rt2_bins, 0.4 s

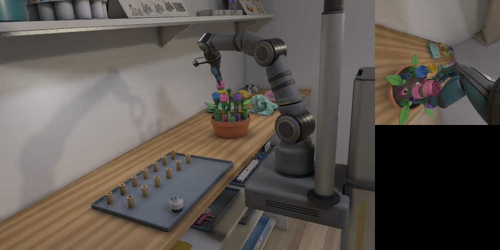R 451 -248 275, -24 -9 -97, 39 -92 -1, 36, tips 13 15 104, 21 63 105, 6 64 105. Base. Camera -167 1029 524, 51 -81 -30, -85 -51 -8

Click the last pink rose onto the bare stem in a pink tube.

0 125 59 139 129 128 145 188 128 128 128 128 128 128 128 128 128 128 128 128
